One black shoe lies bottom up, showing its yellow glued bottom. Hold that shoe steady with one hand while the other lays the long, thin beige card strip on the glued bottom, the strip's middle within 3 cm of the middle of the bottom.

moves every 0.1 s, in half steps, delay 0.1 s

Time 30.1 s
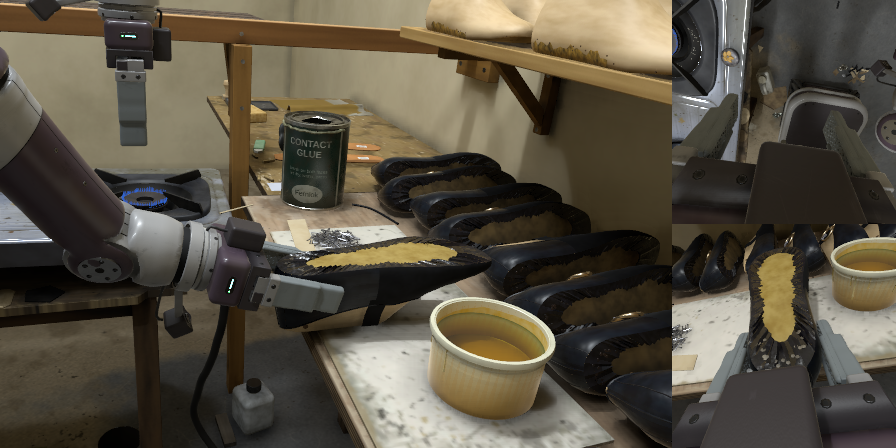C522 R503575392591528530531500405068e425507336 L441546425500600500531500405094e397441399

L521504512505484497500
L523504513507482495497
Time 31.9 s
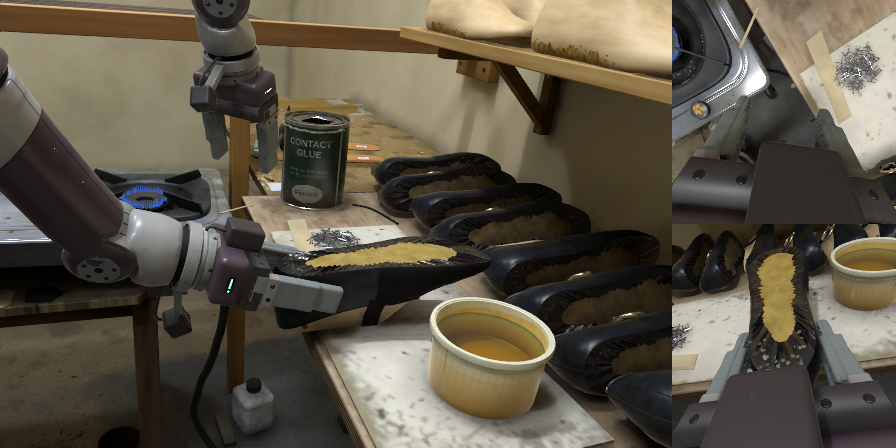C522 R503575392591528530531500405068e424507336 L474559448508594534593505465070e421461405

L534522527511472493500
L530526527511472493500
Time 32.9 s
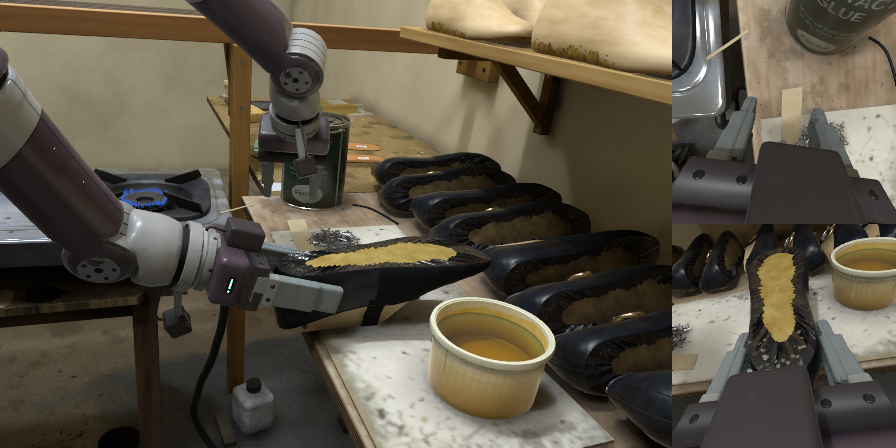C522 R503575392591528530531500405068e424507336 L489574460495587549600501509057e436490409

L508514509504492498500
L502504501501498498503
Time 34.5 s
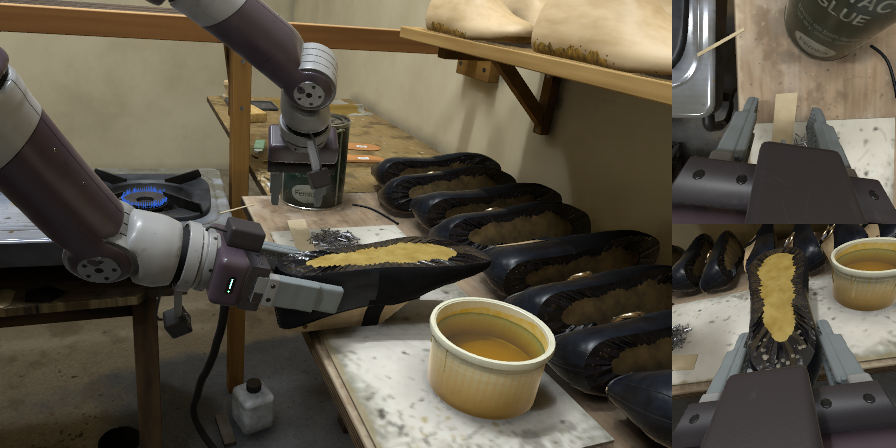C522 R503575392591528530531500405068e424507336 L490576462494587549599500513054e437494410

L498498499503500500503
L499502502
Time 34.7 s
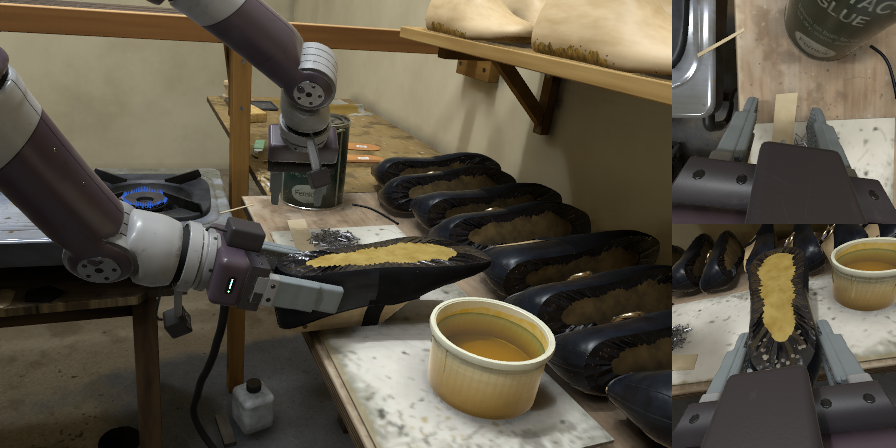C522 R503575392591528530531500405068e424507336 L490576462494586550599500513057e437494409

L500504503500500500495
L501504506
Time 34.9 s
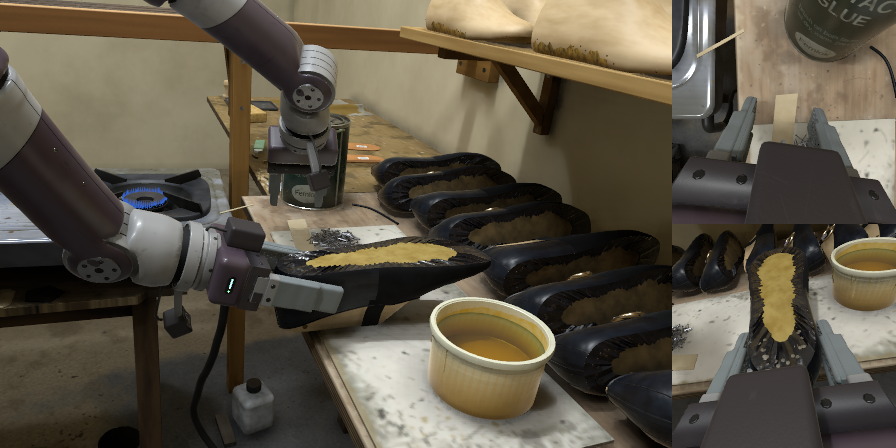C522 R503575392591528530531500405068e424507336 L490577462494586550599500513054e437494409

L501506506
L501506506
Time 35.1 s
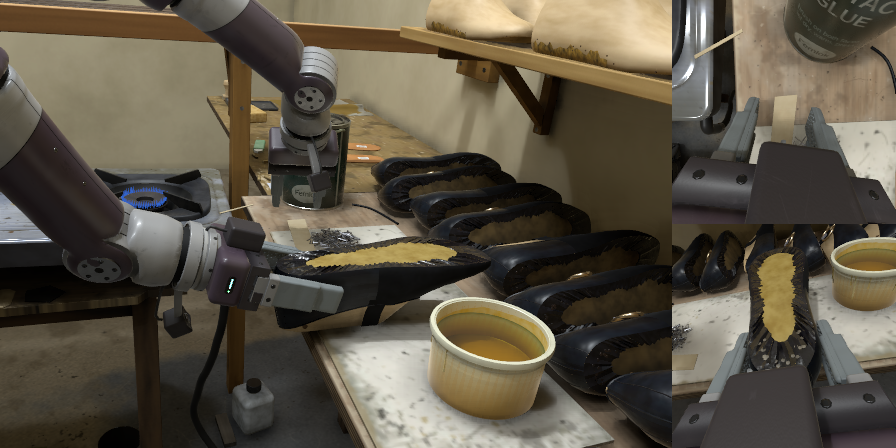C522 R503575392591528530531500405068e424507336 L490578463494587550599500513052e437495410

L501506506
L501508506500498500500
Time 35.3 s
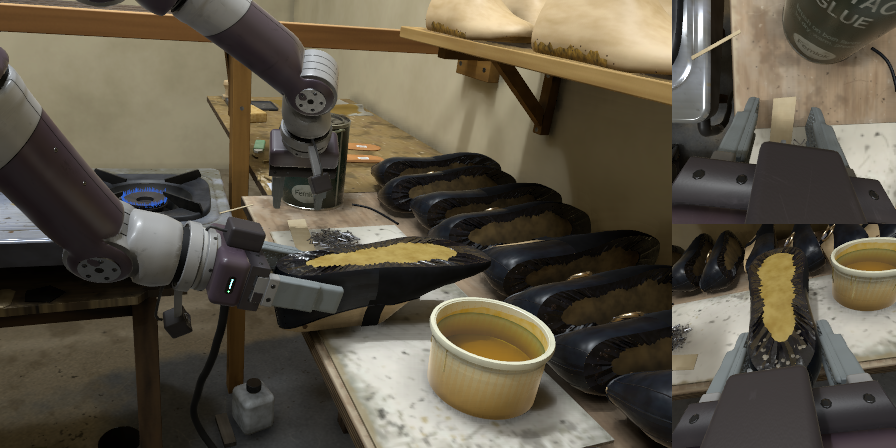C522 R503575392591528530531500405068e424507336 L491579463494587550599500513052e437497410

L502508504500498500503
L500510503
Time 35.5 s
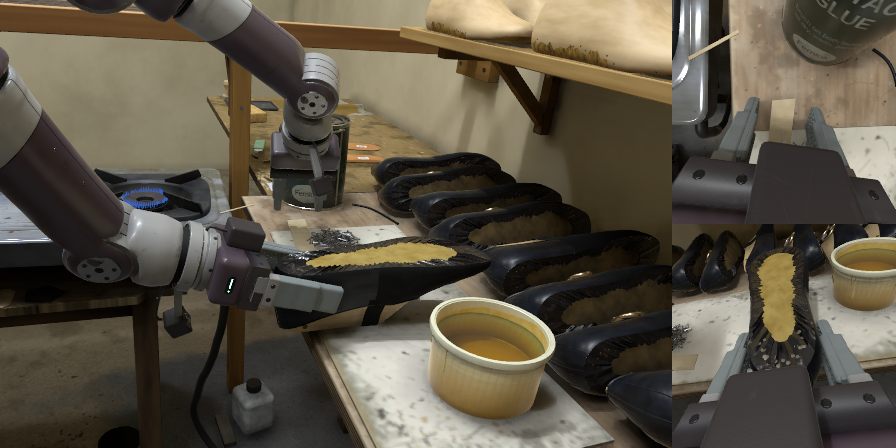C522 R503575392591528530531500405068e424507336 L491580464493587549599500514052e438499411

L499508504501500498494
L499508502
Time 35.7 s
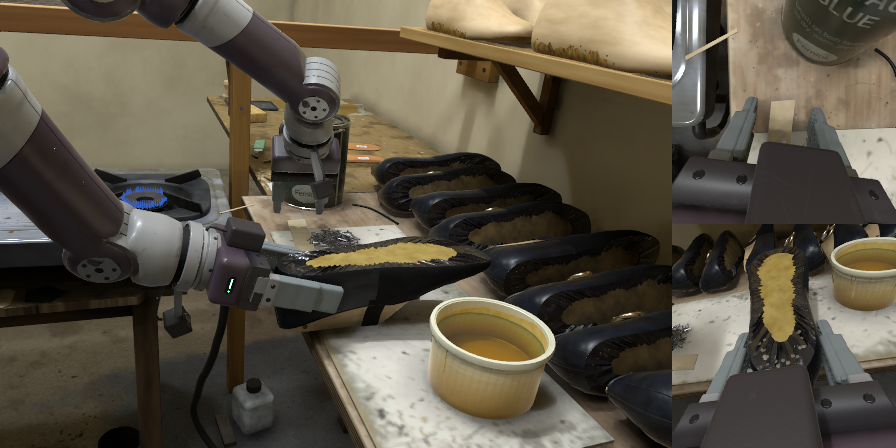C522 R503575392591528530531500405068e424507336 L491581465493587549599500514055e438500411

L500508500
L500508500
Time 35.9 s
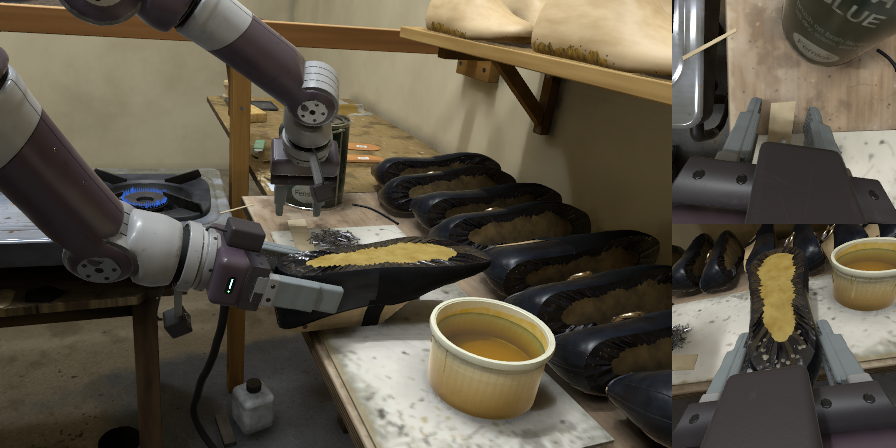C522 R503575392591528530531500405068e424507336 L491582465493587550599500514047e438501411

L500508500
L500510500
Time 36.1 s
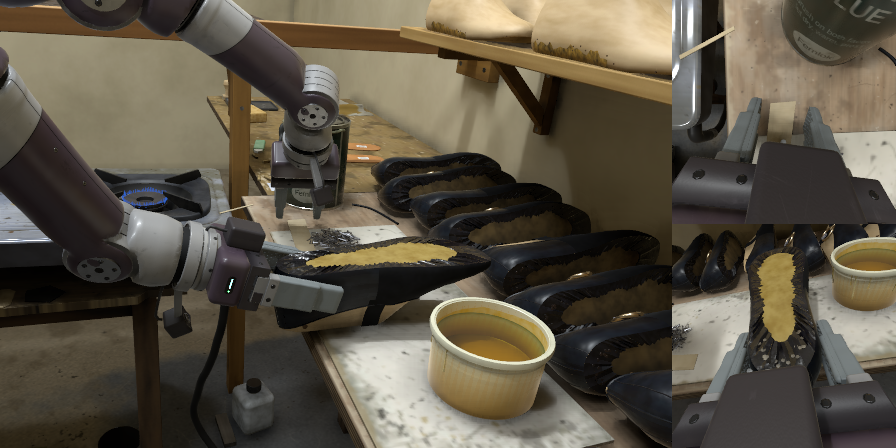C522 R503575392591528530531500405068e424507336 L491583465493587550599500514047e438502411

L500508500
L500506500
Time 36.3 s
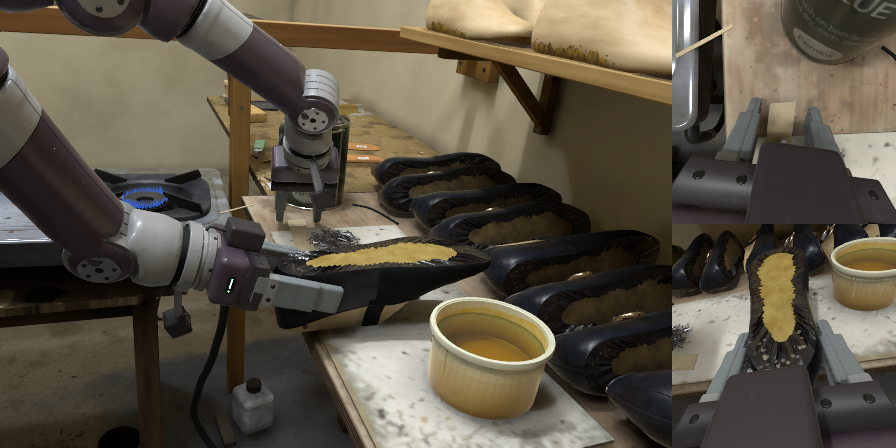C522 R503575392591528530531500405068e424507336 L491585465493587550599500514047e438504412

L498504499
L498502499
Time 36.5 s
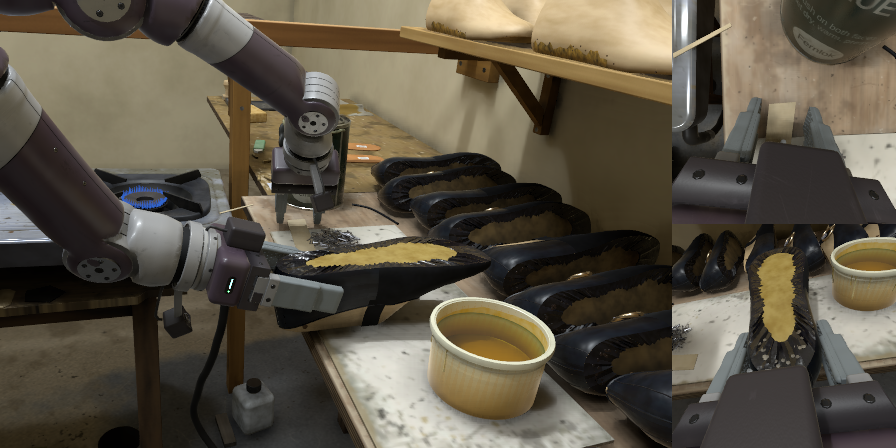C522 R503575392591528530531500405068e424507336 L491586465493587550599500514047e438505412

L498500499
L498502499
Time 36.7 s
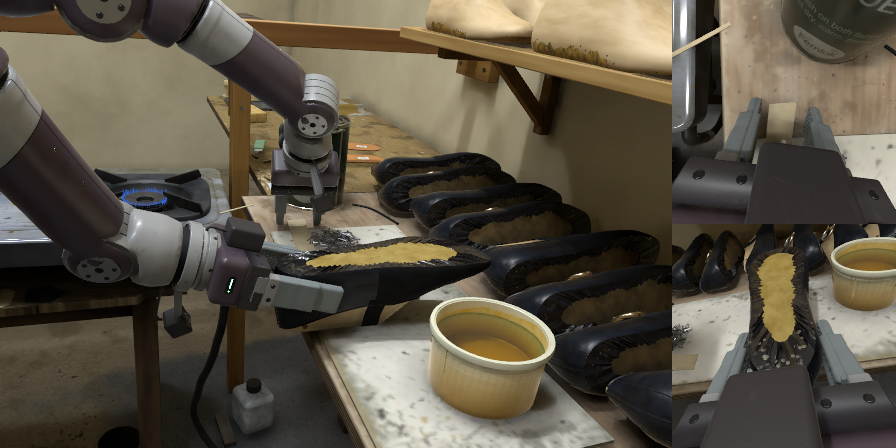C522 R503575392591528530531500405068e424507336 L491586465493587550599500514047e438505412

hold
L498500499
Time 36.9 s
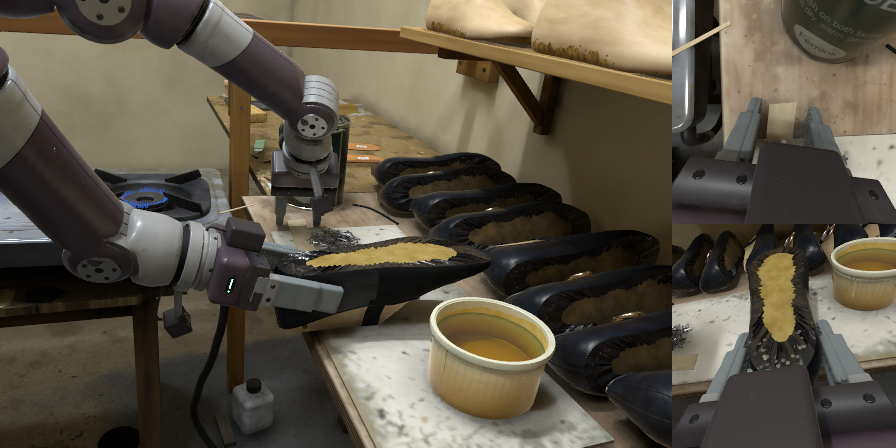C522 R503575392591528530531500405068e424507336 L491587465493587550599500514047e438506412

hold
L498500499
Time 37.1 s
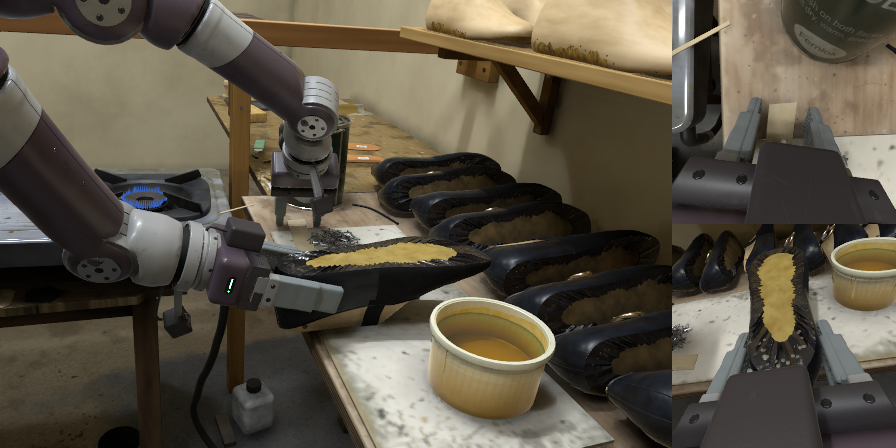C522 R503575392591528530531500405068e424507336 L491587465493587550599500514047e438506412

L498500499
L498500499
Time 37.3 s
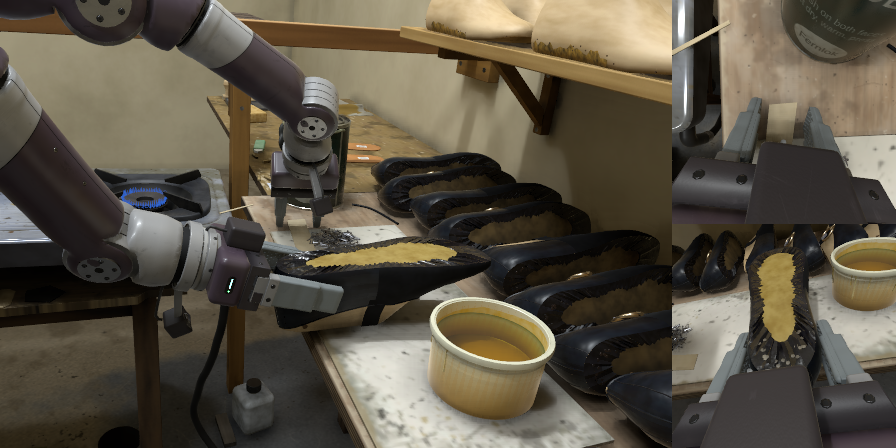C522 R503575392591528530531500405068e424507336 L491587466493587550599500514047e438506412

L498500499
L498502499
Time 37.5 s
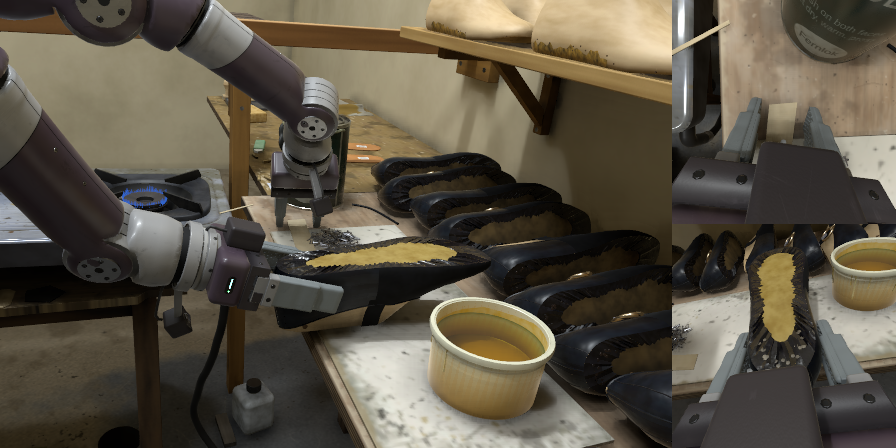C522 R503575392591528530531500405068e424507336 L491587466493586550599500514047e438506412

hold
L498498499
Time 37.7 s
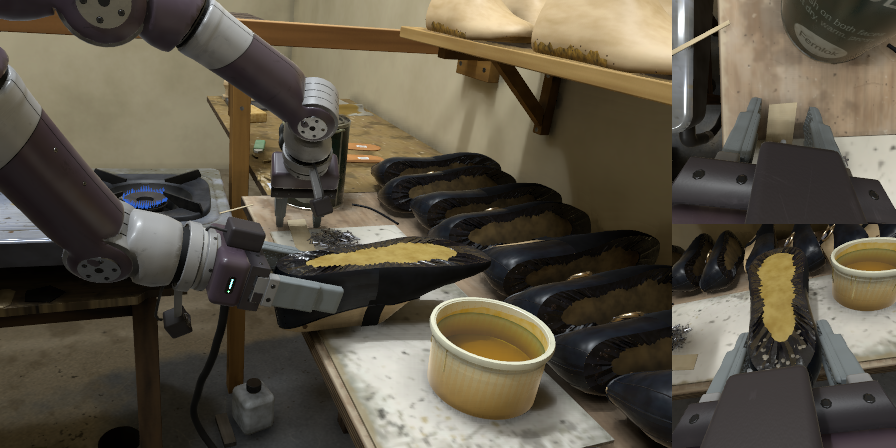C522 R503575392591528530531500405068e424507336 L491587466493586550599500514047e438506412

hold
hold
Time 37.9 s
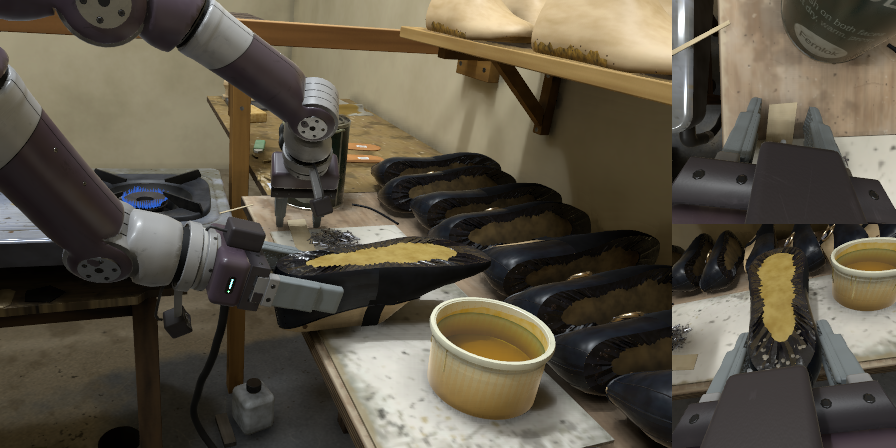C522 R503575392591528530531500405068e424507336 L491587466493587550599500514047e438507412

hold
hold
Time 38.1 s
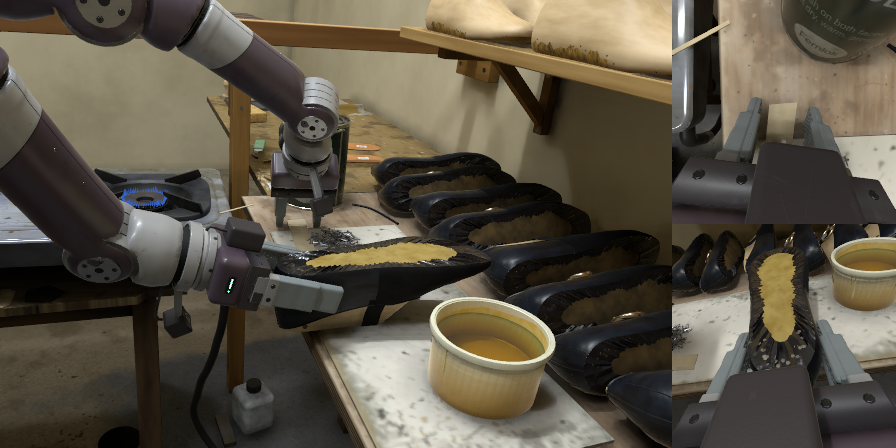C522 R503575392591528530531500405068e424507336 L491587466493587550599500514047e438506412

hold
L498498499500500500496
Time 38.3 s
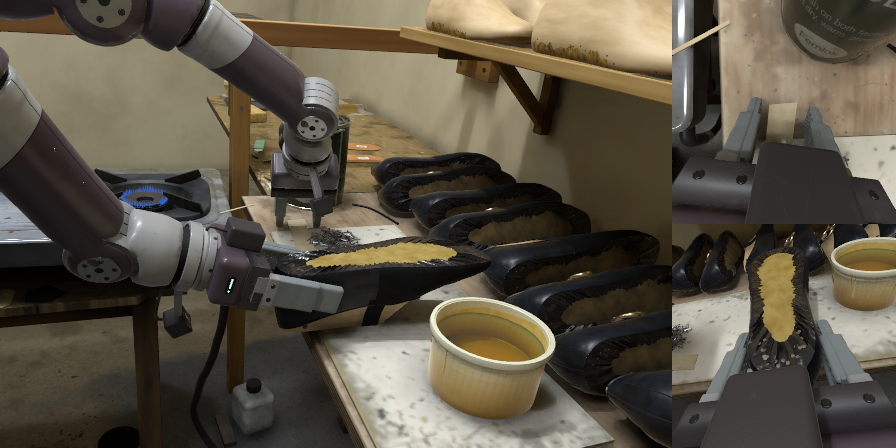C522 R503575392591528530531500405068e424507336 L491587466493587550599500514047e438506412

hold
L498498499500500500496
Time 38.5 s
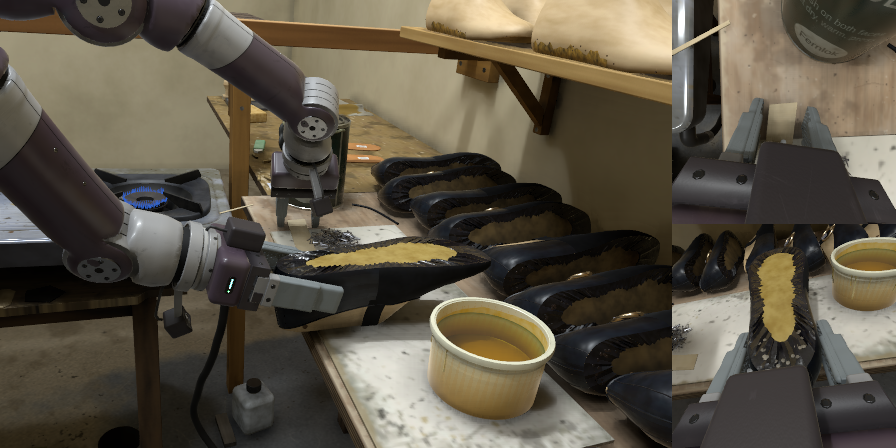C522 R503575392591528530531500405068e424507336 L491587466493587550599500514043e438506412

hold
L498498499500500500496
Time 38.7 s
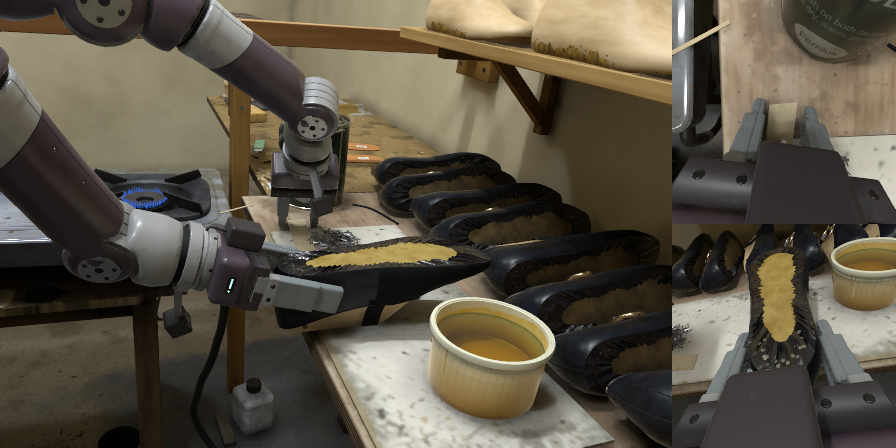C522 R503575392591528530531500405068e424507336 L491587466493587549599500514039e438506412

hold
L498498499503500500496
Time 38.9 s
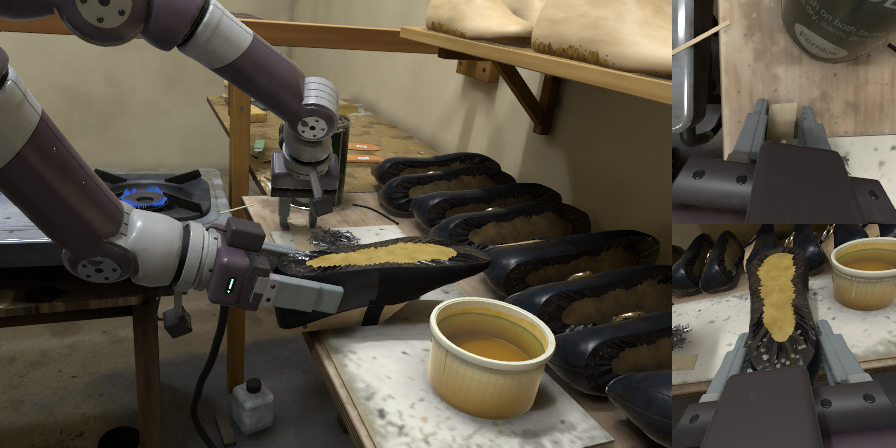C522 R503575392591528530531500405068e424507336 L491587466493587549599500514035e438506412

hold
L498498499500500500496
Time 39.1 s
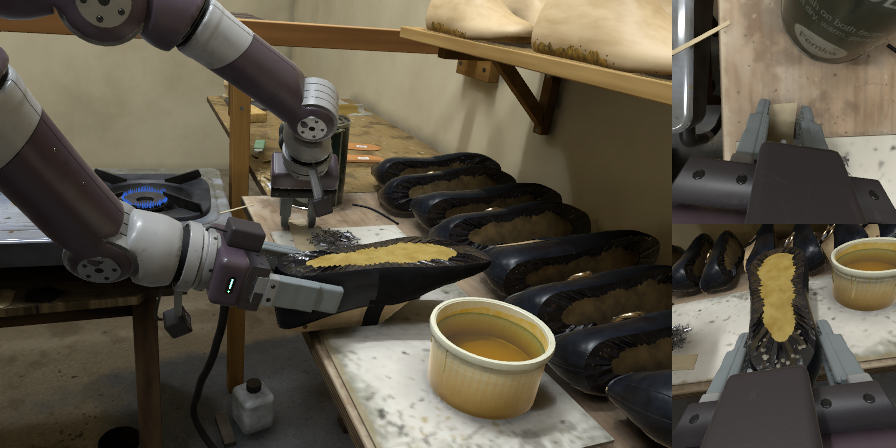C522 R503575392591528530531500405068e424507336 L491587466493586550599500513031e438506412

hold
L498498499500500500496
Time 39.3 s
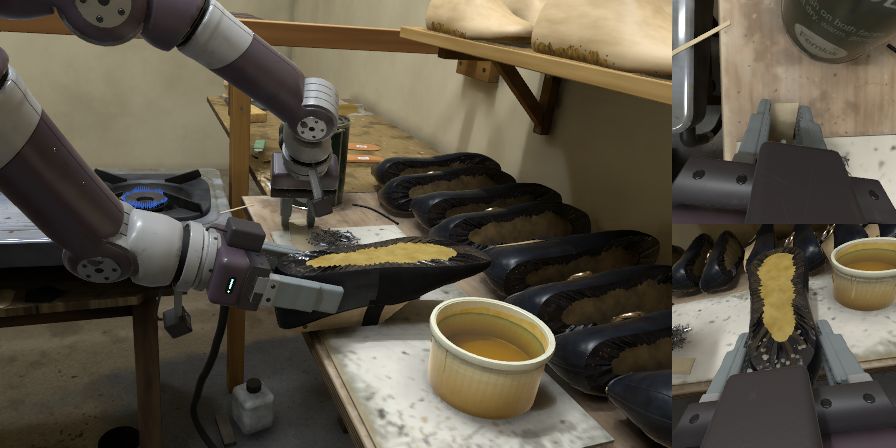C522 R503575392591528530531500405068e424507336 L491587466493586550599500514029e438506412

hold
L498498499500500500496
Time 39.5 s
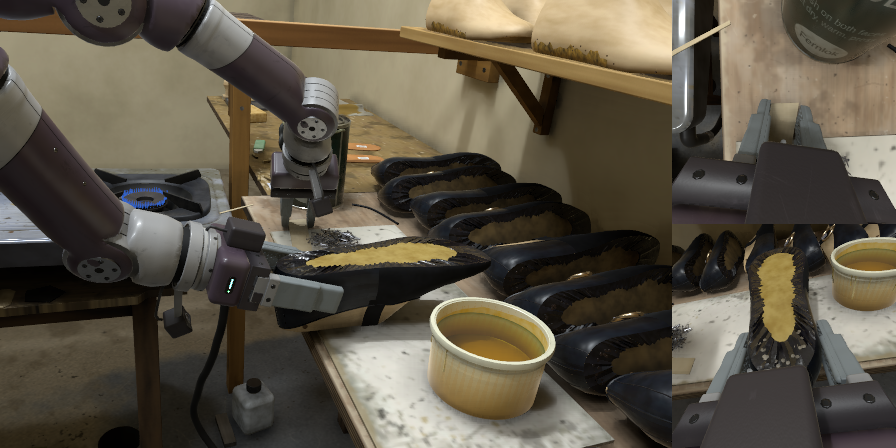C522 R503575392591528530531500405068e424507336 L491587466493586550599500514029e438506412

hold
L498498499500500500505
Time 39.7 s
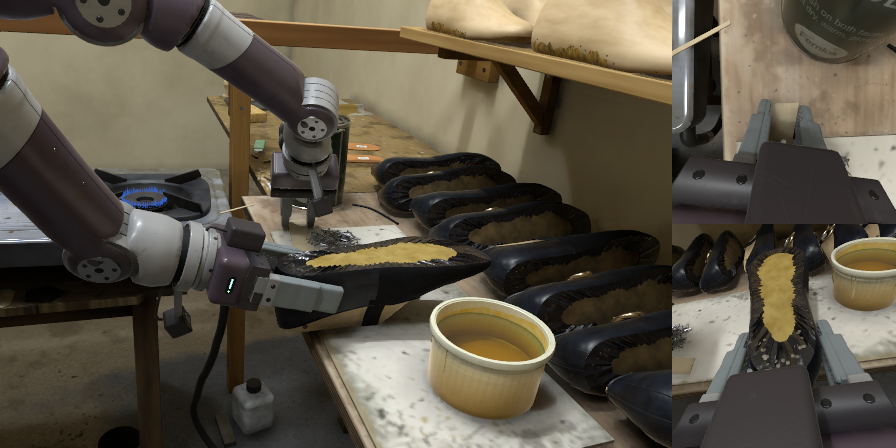C522 R503575392591528530531500405068e424507336 L491587466493586550599500514029e438506412

hold
hold
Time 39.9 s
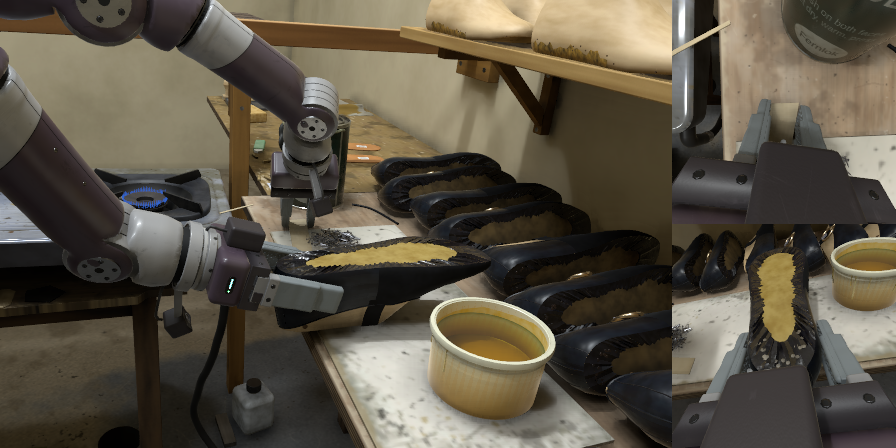C522 R503575392591528530531500405068e424507336 L491587466493586550599500514029e438506412

hold
L497496498
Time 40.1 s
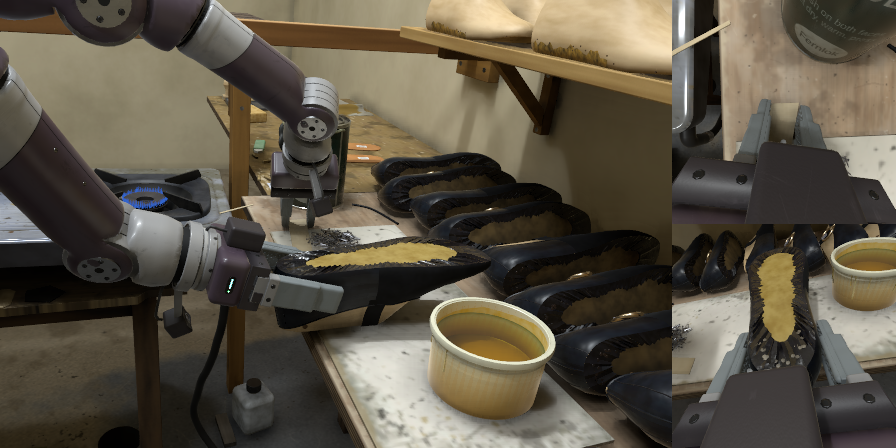C522 R503575392591528530531500405068e424507336 L491587466493586550599500514029e438506412

L494496498
L491494498
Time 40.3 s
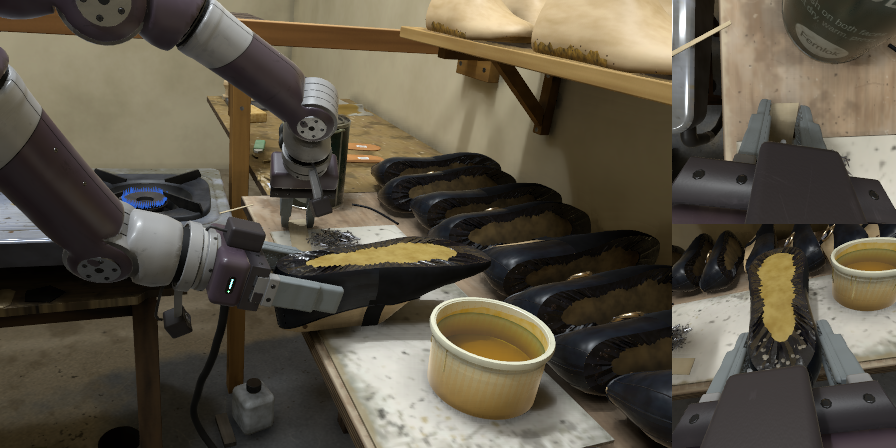C522 R503575392591528530531500405068e424507336 L491587465493586550599500513029e438506412

L490492497
L491484498
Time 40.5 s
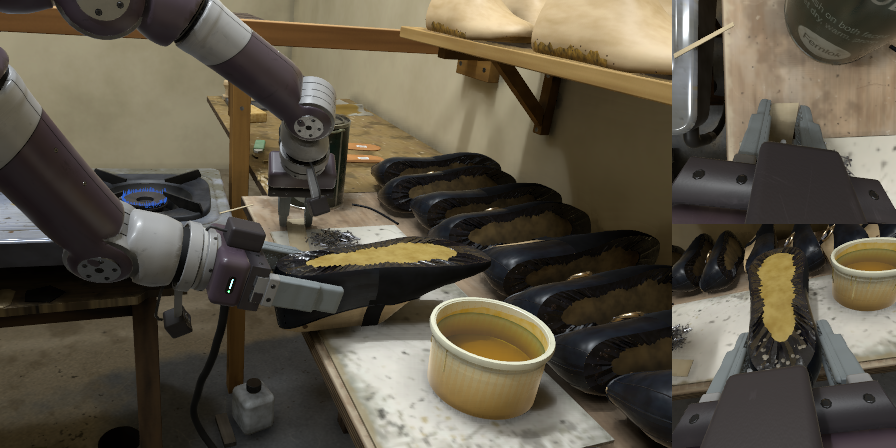C522 R503575392591528530531500405068e424507336 L490587465493586550599500513029e438505412

L494474498
L497466498
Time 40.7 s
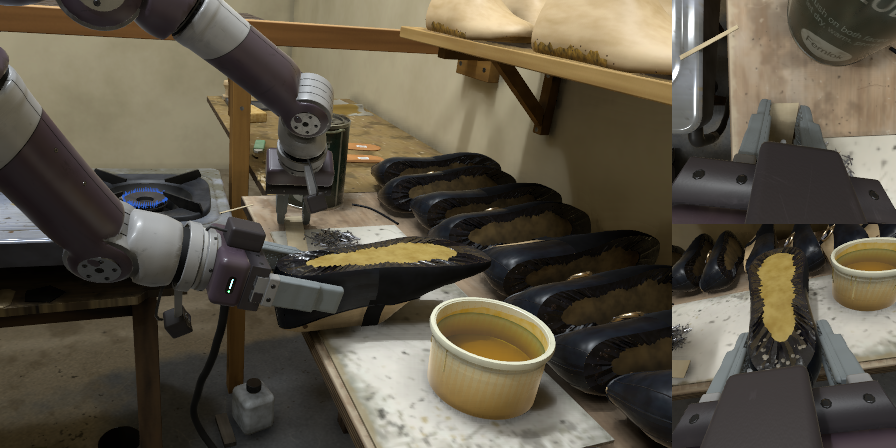C522 R503575392591528530531500405068e424507336 L489585465493586550599500513029e438503412

L497462495500502500500
L497458490500504500500
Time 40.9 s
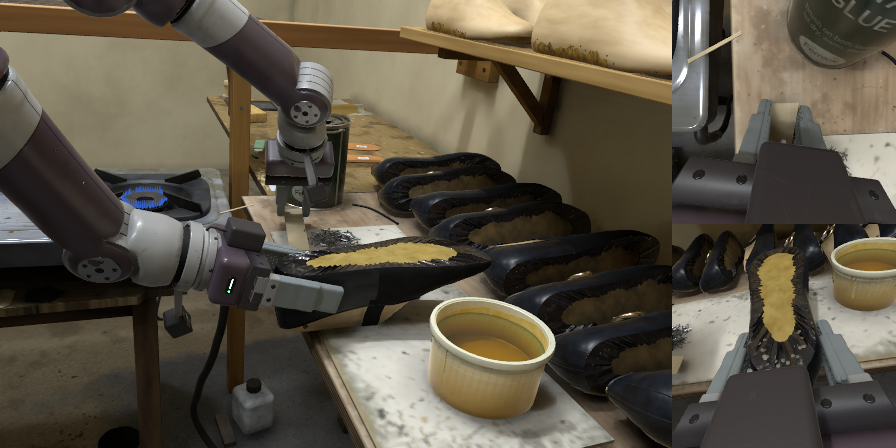C522 R503575392591528530531500405068e425507336 L489581465493586550599500513029e437499412

L498456486500506500500
L500456484500506500500
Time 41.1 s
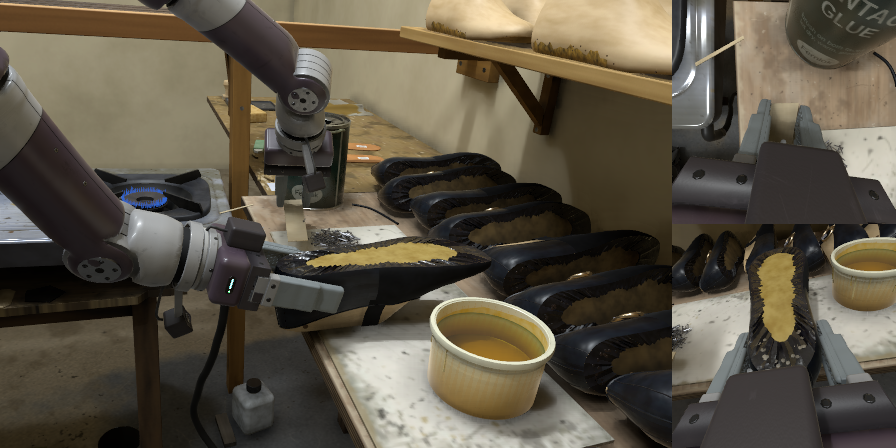C522 R503575392591528530531500405068e425507336 L489577464495586550599500511029e436495411

L502458484499508502500
L504460483499510502500
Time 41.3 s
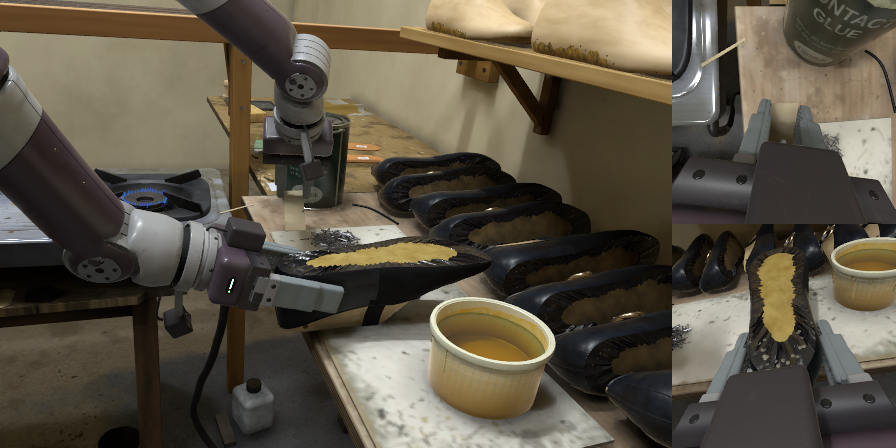C522 R503575392591527530531500405068e425507336 L489573463496586550600499509029e436490410

L504462483500510500500
L504466483500508500500
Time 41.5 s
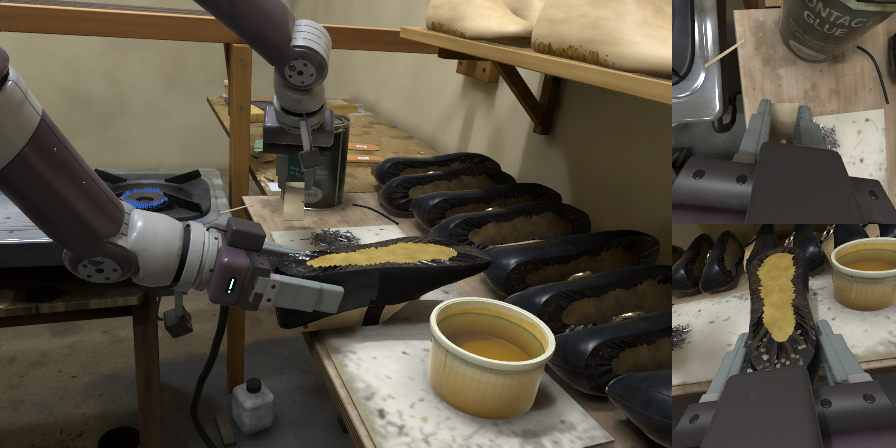C522 R503575392591528530531500405068e425507336 L490569461498587550600500504029e435486409

L504474485500506500500
L502486491500504500500
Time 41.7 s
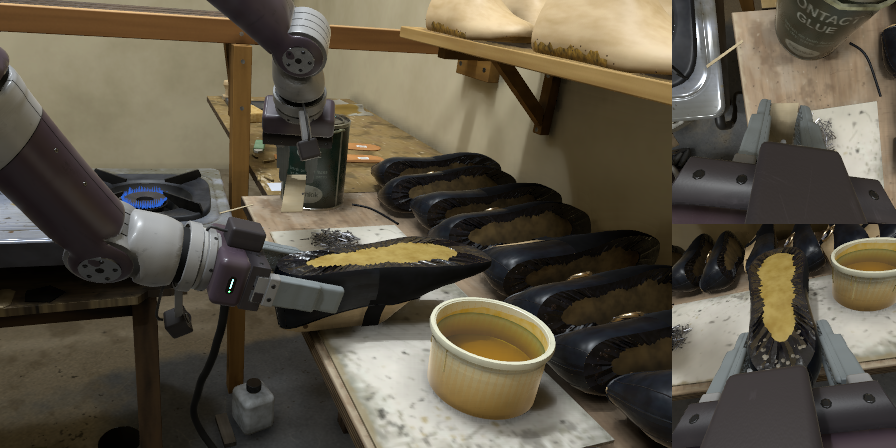C522 R503575392591528530531500405068e425507336 L490565459499586550600500502029e434483408

hold
L498496499
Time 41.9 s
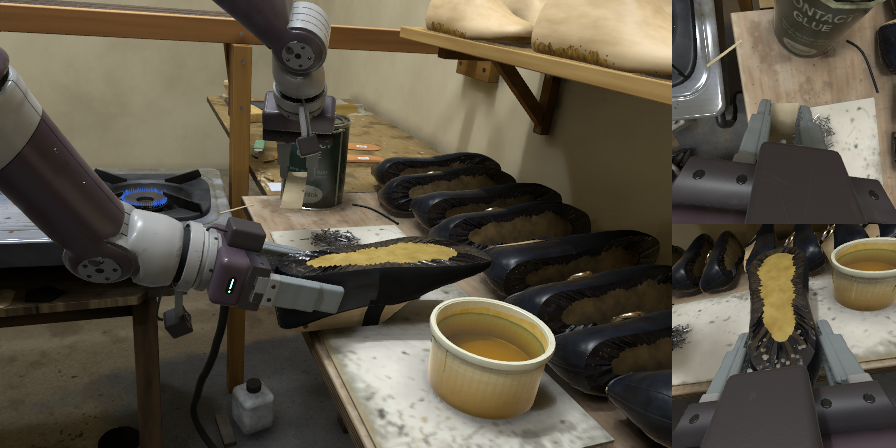C522 R503575392591528530531500405068e425507336 L490565459500586550600500500029e434482407

hold
hold
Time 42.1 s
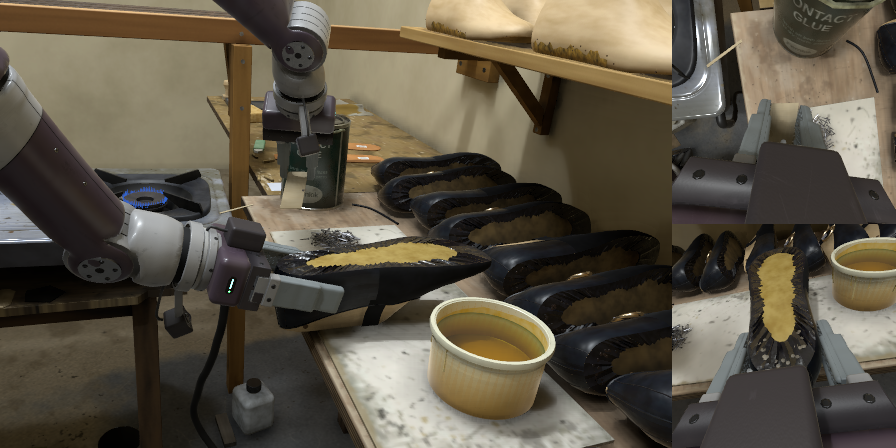C522 R503575392591528530531500405068e425507336 L490564459500587550600500500029e434482407

hold
hold
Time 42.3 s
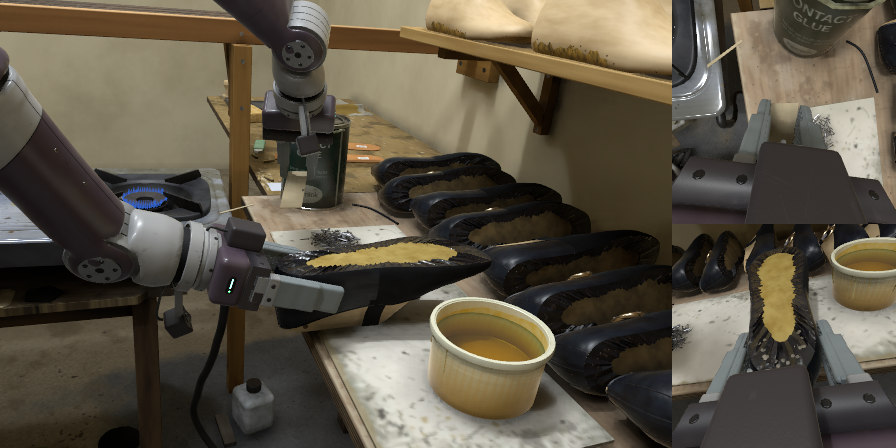C522 R503575392591528530531500405068e425507336 L490564459500587550600500500029e434481407

L505486494500506500500
L513474487500512500500
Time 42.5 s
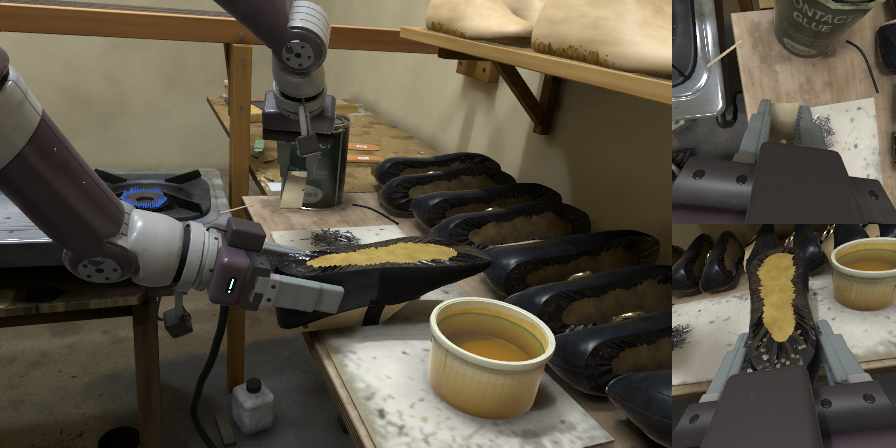C522 R503575392591528530531500405068e425507336 L490564459500587550600500500029e434481407

L518468481500516500500
L519470477500518500500
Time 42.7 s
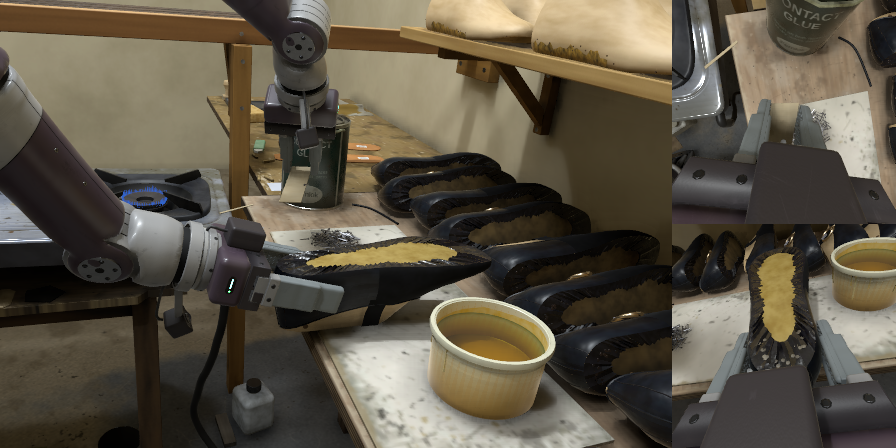C522 R503575392591528530531500405068e425507336 L492561457503587550600500495029e433480406

L522472472500520500500
L525470466500522500500
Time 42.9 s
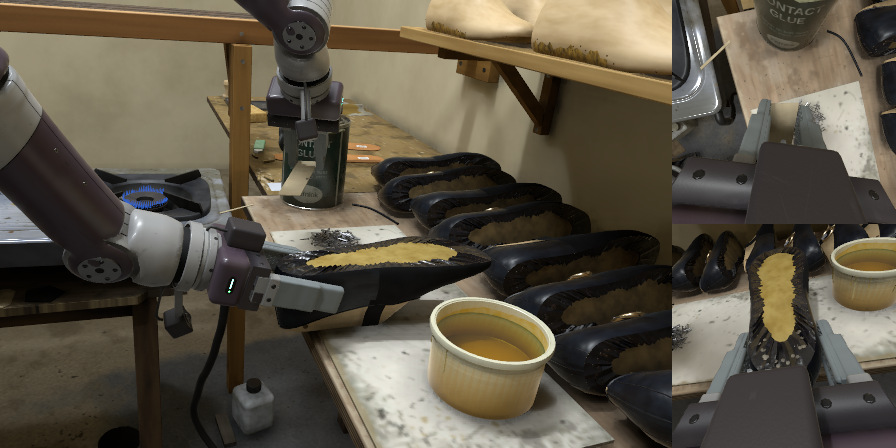C522 R503575392591527530531500405068e425507336 L494559455506587550599500488029e433478405

L529472464500524500500
L532474464500526500500
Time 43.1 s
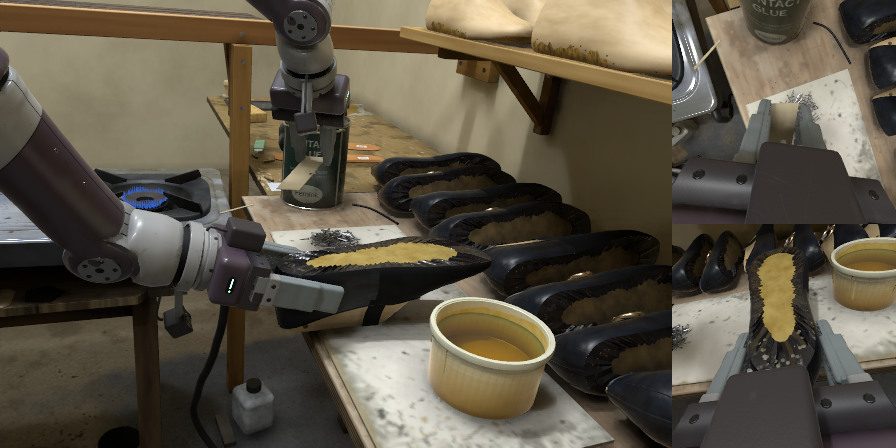C522 R503575392591527530531500405068e425507336 L497556451510586549598500479029e432475403

L533478462501526498500
L534482458501528498500
